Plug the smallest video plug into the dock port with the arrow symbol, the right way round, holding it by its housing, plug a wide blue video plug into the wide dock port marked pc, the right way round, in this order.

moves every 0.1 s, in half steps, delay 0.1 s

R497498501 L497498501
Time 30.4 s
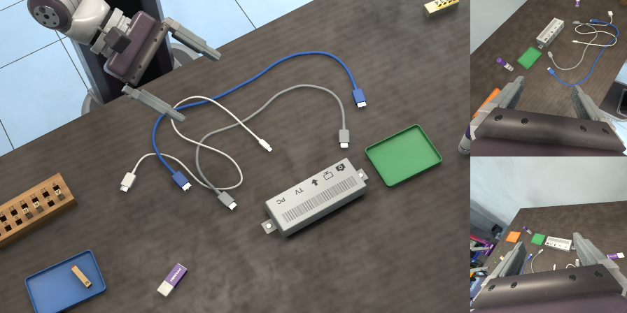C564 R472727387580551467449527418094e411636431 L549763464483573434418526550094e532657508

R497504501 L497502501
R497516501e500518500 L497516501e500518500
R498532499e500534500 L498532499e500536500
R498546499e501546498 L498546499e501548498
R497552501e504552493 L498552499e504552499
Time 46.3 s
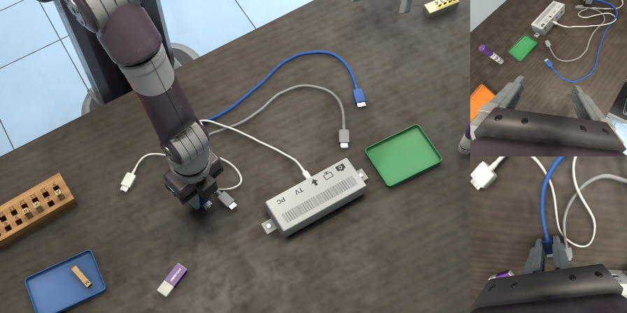C564 R463811379500600499574501567020e440695408 L549783463483573434418526550094e533677508

R534446511499508497500
R563468521499514497500
R580488525498518499500
R586500527499518497500
R586506527497518497500
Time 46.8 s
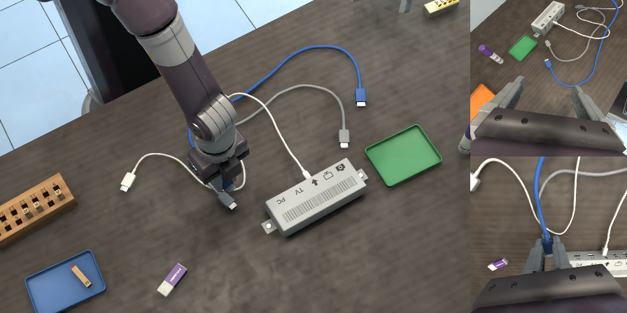C564 R478801383501600497581501559020e445689414 L549783464483573434418526550094e533677508

R581510523497518495500
R561530514497512495500
R537548504499506497500
R516548497499504497500
R504534495
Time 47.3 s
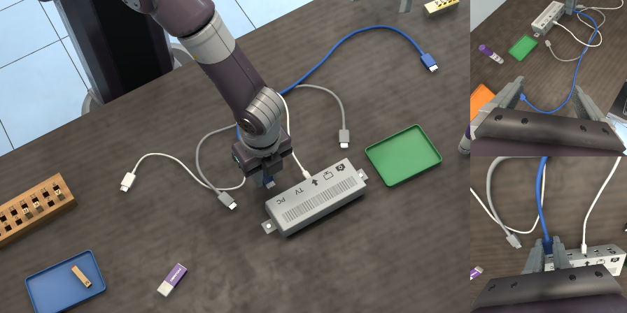C564 R494809387501600496587501549020e455700419 L549783464483573434418526550094e533677508

R497518495
hold
hold
R497498501
hold
hold
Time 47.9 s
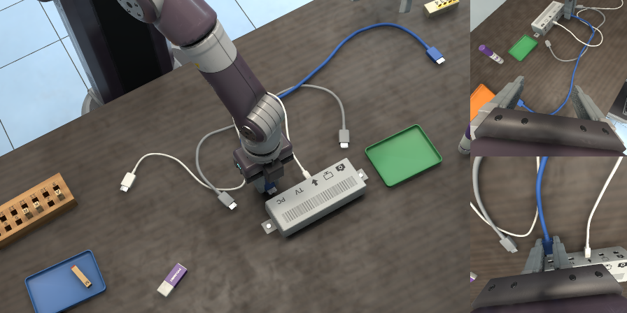C564 R494813386503600495587500549020e455705418 L549783464483573434418526550094e533677508

hold
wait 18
R499498497
R502498494502502501500
R503496492504504501500
R503496491
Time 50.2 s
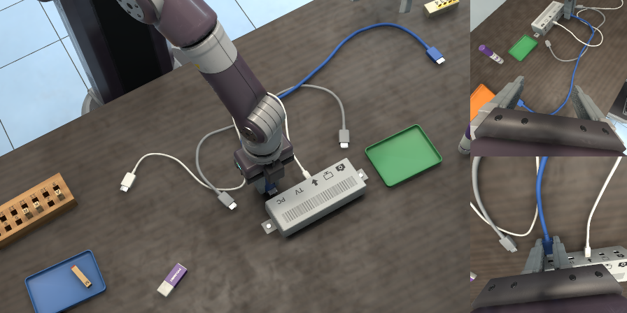C564 R495813386502600495588500548020e455706418 L549783464483573434418526550094e533677508

R503498491
R503498491
R503498491
R501500490
R504498489
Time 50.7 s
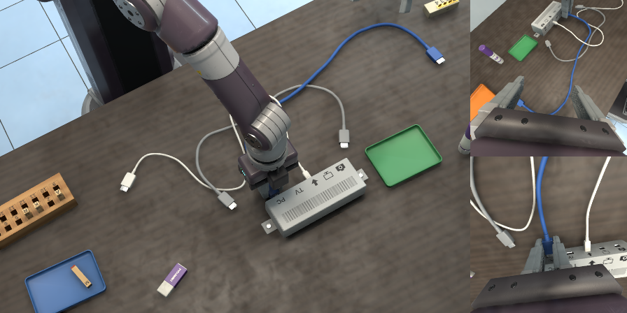C564 R496812383502600497588500547020e455708417 L549783464483573434418526550094e533677508

R504498487499502497500
R507498485
R508498482497500497500
R509498480
R512498477495500496500
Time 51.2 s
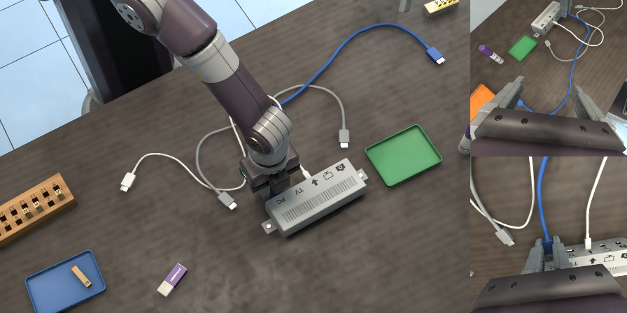C564 R497812382501600497588500547020e455711416 L549783464483573434418526550094e533677508

R512498477
R513498475
R499500497500500500500
R499498497497500497500
hold
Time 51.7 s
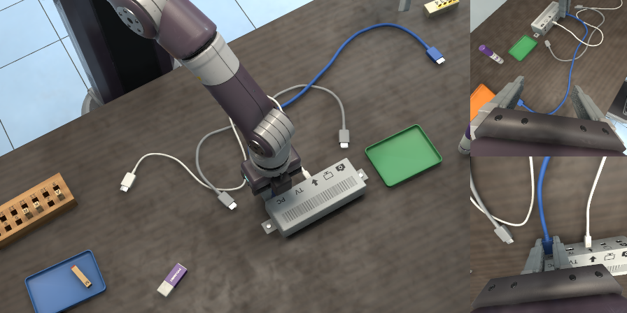C564 R497812381501600498588500547020e455712416 L549783464483573434418526550094e533677508

hold
hold
R501498496 L497498501
R501498498496502499500
R497498501
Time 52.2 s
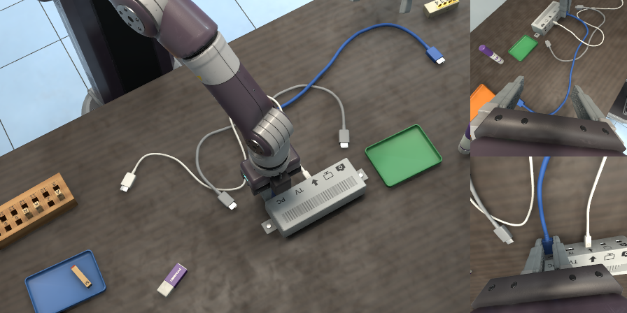C564 R497813381502600497588500547020e455711416 L549783464483573434418526550094e533677508

R496496505
R494496506
R494496506498500499500
L495496503
hold
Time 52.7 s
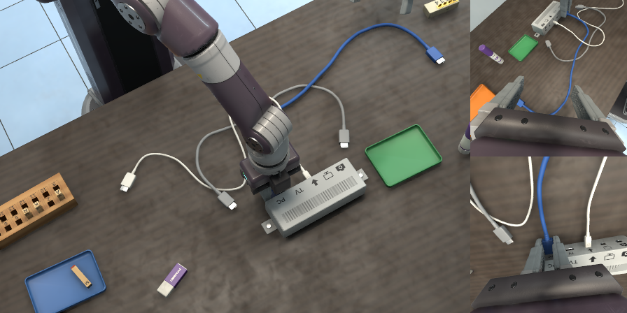C564 R497813381503600495588500547020e455709416 L549784463483573434418526550094e533677508

R494496506502500501510
R497496503
R501494498
R499492497
R496486501
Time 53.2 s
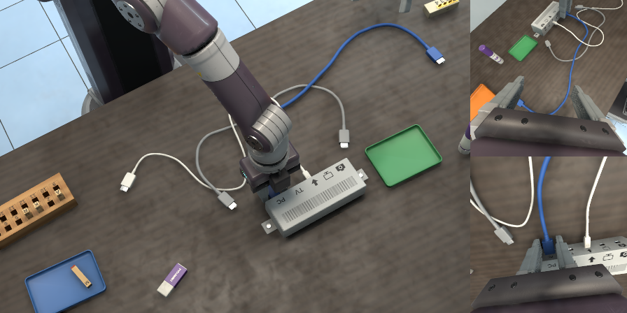C564 R497812382503600495588500547030e455709416 L549783464483573434418526550094e533677508

R493472508 L498498499
R490458516498500499507
R482448528
R478440535500500500511
R475440538
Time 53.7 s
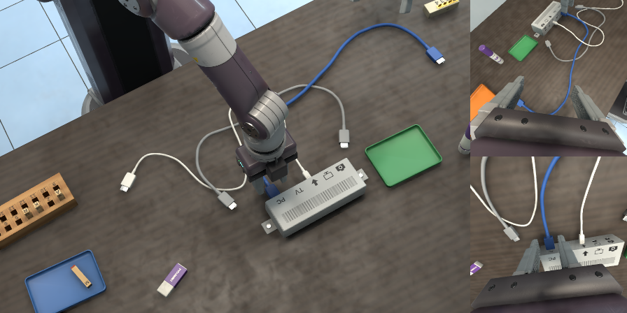C564 R495804385503600494588500547037e454698418 L549783463483573434418526550094e533677508

R475448538502500501506
R478460533
R484470524
R491482514
R496490507
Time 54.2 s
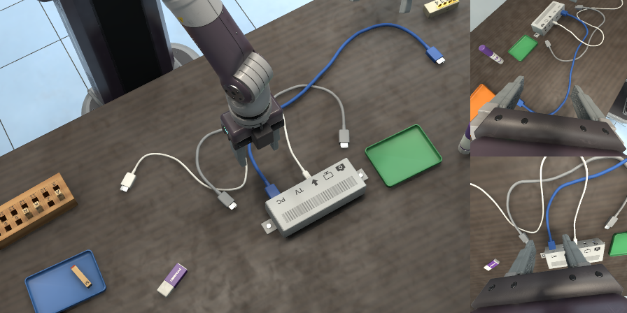C564 R490792393504600495588499547054e451683423 L549783464483573434418526550094e533677508

hold
hold
hold
hold
hold
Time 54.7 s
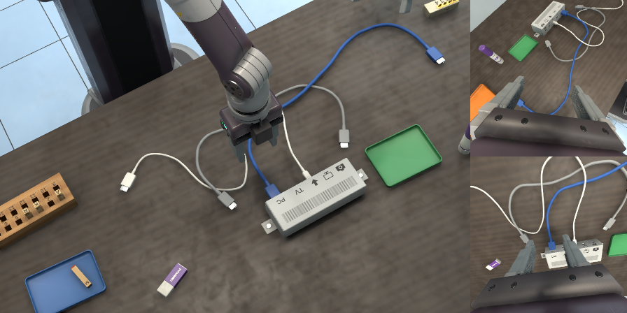C564 R490791394503600495588500547054e451682424 L549783464483573434418526550094e533677508

hold
hold
hold
hold
hold
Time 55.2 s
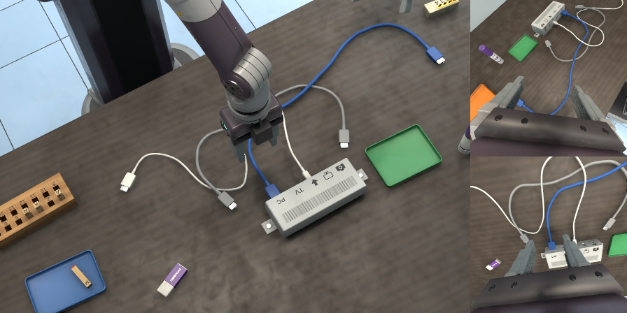C564 R490791394503600495588500547054e451682424 L549783464483573434418526550094e533677508

done
